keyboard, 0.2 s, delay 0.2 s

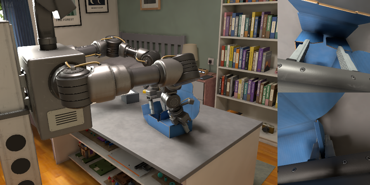R 216 577 1143, 40 88 24, 50 1 -87, 7. L 92 528 1287, 9 99 -14, 88 -1 48, 69. Base. Camera 1209, -1 31 95, 100 3 0

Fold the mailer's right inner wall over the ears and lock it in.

R> x7
